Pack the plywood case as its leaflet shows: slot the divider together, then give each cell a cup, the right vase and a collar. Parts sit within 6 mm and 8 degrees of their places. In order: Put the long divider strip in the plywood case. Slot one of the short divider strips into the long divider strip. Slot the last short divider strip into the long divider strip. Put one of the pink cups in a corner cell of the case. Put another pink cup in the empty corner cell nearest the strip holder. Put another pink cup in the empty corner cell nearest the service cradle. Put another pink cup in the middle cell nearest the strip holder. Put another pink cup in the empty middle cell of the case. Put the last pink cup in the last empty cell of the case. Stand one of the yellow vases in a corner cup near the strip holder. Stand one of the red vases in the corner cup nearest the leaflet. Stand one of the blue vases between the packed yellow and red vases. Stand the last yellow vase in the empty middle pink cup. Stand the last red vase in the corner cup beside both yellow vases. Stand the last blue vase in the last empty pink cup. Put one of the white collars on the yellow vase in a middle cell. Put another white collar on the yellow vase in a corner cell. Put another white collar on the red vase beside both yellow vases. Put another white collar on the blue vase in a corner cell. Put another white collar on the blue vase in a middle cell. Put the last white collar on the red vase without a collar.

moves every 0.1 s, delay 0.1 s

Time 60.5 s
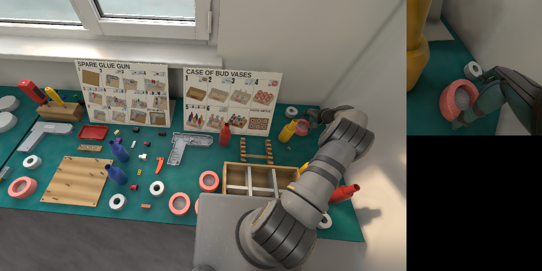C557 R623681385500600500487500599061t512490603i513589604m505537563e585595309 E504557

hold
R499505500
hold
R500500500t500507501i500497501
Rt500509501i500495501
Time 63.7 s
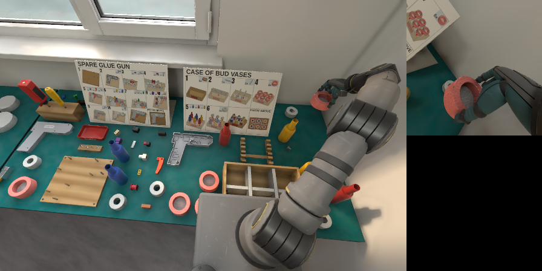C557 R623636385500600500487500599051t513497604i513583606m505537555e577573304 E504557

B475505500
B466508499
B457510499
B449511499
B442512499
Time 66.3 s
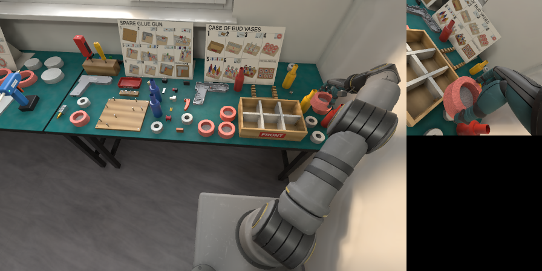C557 R623636385500600500487500599051t513496604i513583606m505537554e577573304 E504557

R497459511500517500500
R493465522500520500500
R487478538500521500500t499509502
R479490547500522500500
R468499546500522500500
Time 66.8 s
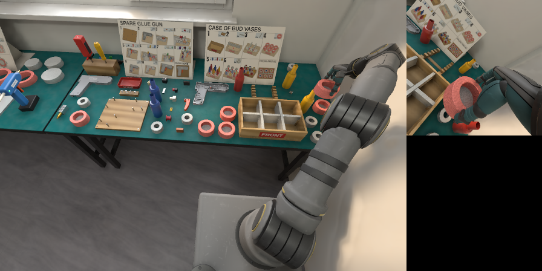C557 R621623394499600500514500599051t513496605i513582606m505537554e570572309 E504557

R461505537500522499500
R468522522500522499500
R482541510500522499500
R494555503500522500500
R499561500500522500500
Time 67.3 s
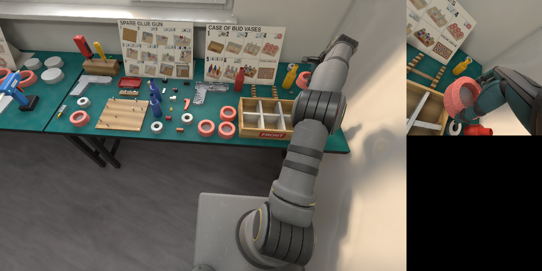C557 R609631405500600499545501589051t512496605i513583606m505537554e558576316 E504557

R500562500501522500500
R500562500500522499500
R500557500500520499500
R500549500500517499500
R500531499
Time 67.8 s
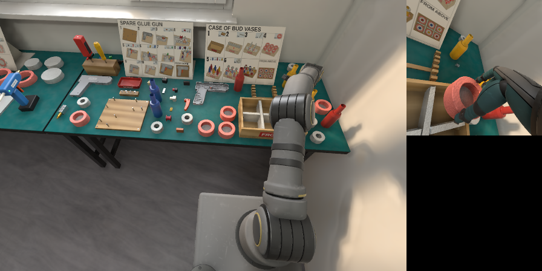C557 R609658405500600499571501571051t512496605i513583606m505537554e551588323 E504557

R500515499501505500500
hold
R500501500500501500500t501509501
hold
hold
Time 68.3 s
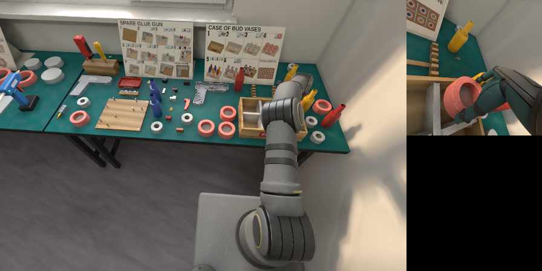C557 R608664405500600500576500566051t512497605i513583606m505537554e550591324 E504557

hold
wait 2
R501502499501500499500
R501506499501500498500
R502509500
R502510501
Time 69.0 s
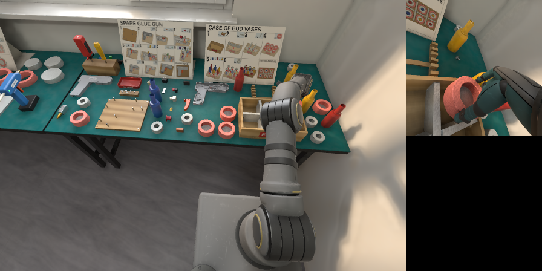C557 R609665405501600501576499565051t513497605i513583606m505537554e550592324 E504557

R502510501
R501509500
R500506500
hold
hold
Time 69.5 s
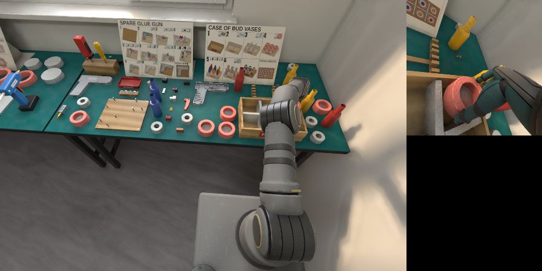C557 R609669406502600501576498565051t513497605i513583606m505537554e550594325 E504557

hold
R500509499
R500518499
R500527499
R500529500
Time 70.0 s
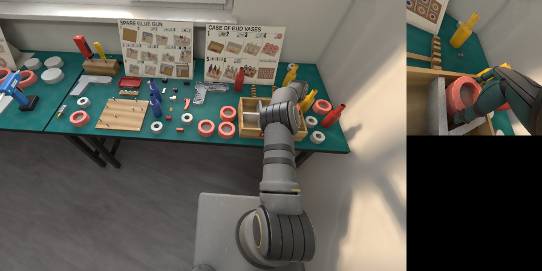C557 R609674405502600501576498565051t513497605i513583606m505537554e551597325 E504557

R500527499
R500520500501500499500
R500512499
hold
hold
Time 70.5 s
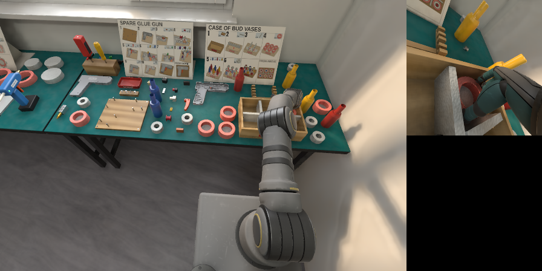C557 R609681405503600501576497565051t513497605i513583606m505537554e551602326 E504557

hold
Rt500504501i500498501
Rt500499500i500500501
Ri500501500
Rt500498500i500501500
Rt500498500i500502500
Rt500498500
Rt500498499i500501499
Ri500501500
hold
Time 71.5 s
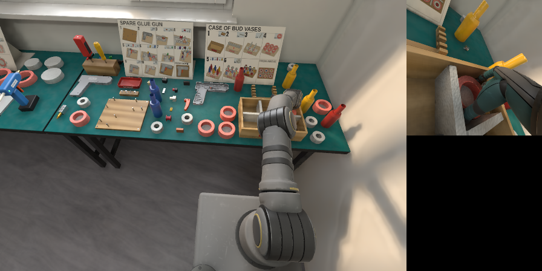C557 R609682405502600501576497565057t513492604i513586604m505537554e551602326 E504557

Rt500498500i500501500m500500502
Rt500498500i500501500m500500505
Rm500499506
Rt500499500m500500505
Rm500500504
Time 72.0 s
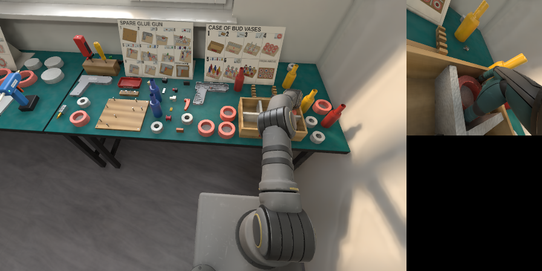C557 R609682405503600501576497565060t513490603i513588604m505536559e551602326 E504557

hold
hold
R500490500i500501499
R500479500
R500465500500499500500
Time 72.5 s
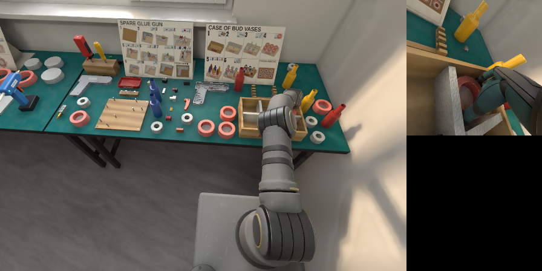C557 R609679405502600501576497565059t513490603i513586605m505537562e551600326 E504557

R500455501500496500500i500503499e497471495
R499447501499490501500e503464491
R494446502499483501500e507460487
R481457507500478501500
R466472512500476500500
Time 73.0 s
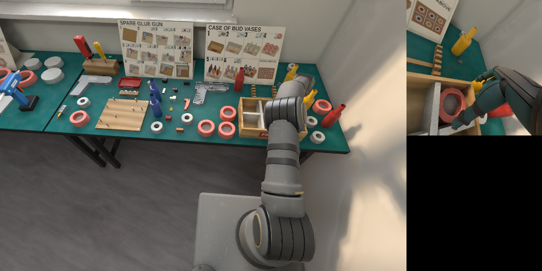C557 R607659406502600501564498577060t513489603i513588604m505537562e551585322 E504557

R452486516500476500500
R444494518499476500500
R439498515499477501500
R437499512499476501500
R437499508500476501500
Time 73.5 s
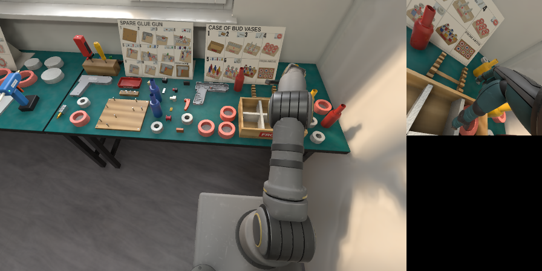C557 R583655413501600501533499594060t513489603i513588604m505537562e549579319 E504557

R437499505500476501500
R437499501500477501500
R436499497500477501500
R437500492499476501500
R438500489499476501500
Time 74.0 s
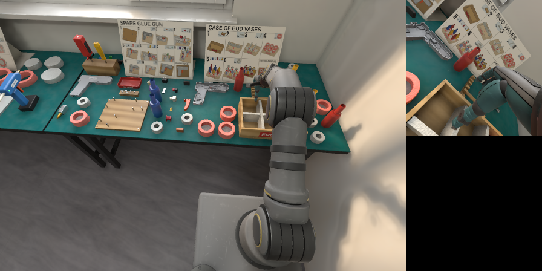C557 R556655413500600501498499600060t513489603i513588604m505537562e547574317 E504557

R440501486499476501500
R444505484500476500500
R456518487500476500500
R471532490499477500500
R486543495499478501500
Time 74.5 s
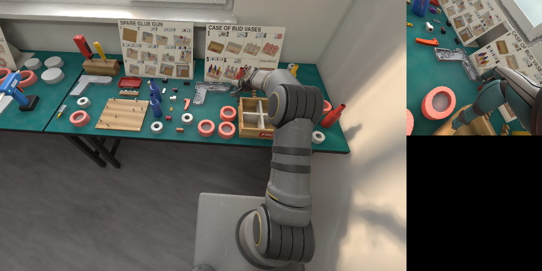C557 R534661407501600500463500593060t513489603i513588604m505537562e549574316 E504557

R495544498499481501500
R499532500500487501500
hold
hold
R501500499
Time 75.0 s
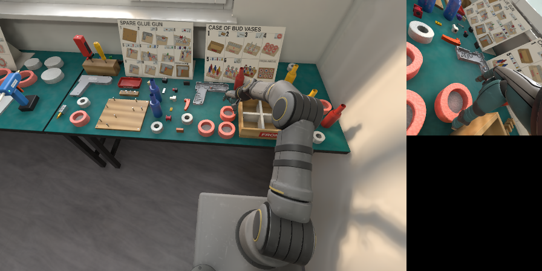C557 R532673406500600500447500585060t513489603i513588604m505537562e555583320 E504557

hold
hold
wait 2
R500510500
R500519500
R500524500
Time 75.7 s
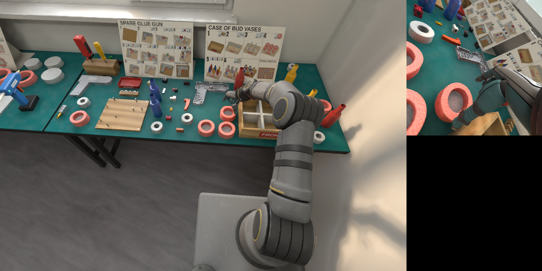C557 R532674406500600500447500585060t513489603i513588604m505537562e555585321 E504557

R500521500
R500517500
R500515500
R500510500
hold
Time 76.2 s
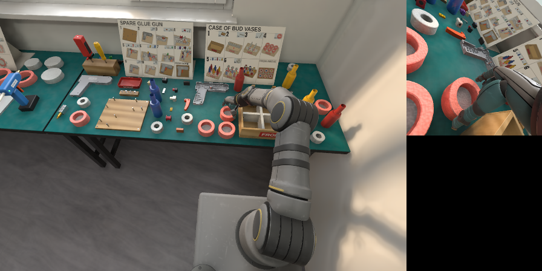C557 R532683406500600500447500585060t513489603i513588604m505537562e556590323 E504557

hold
Rt500502501i500497501
Rt500505501i500495501
Ri500495501
Rt500503501i500499500
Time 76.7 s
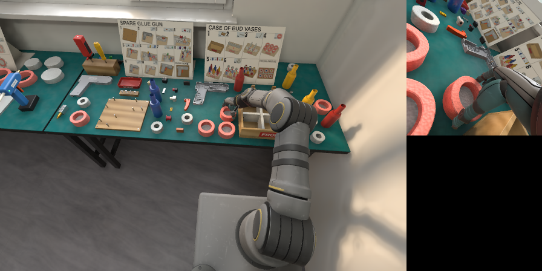C557 R532684406500600500447500585057t513491603i513584605m505537562e556591323 E504557

Rt500506502i500497501
Rt500509503i500495501m500500497
hold
hold
Ri500494501m500500497
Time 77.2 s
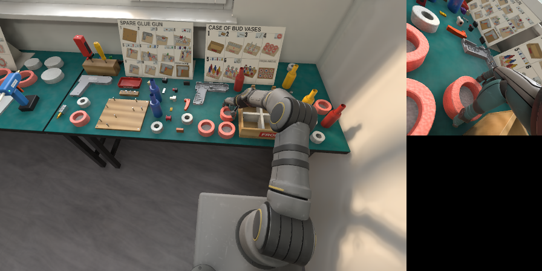C557 R532684406500600500447500585054t513493604i513583606m505537559e556591323 E504557

hold
hold
R501489500m500500497
R501477500
R501462500e493474492
R502454500500499500500
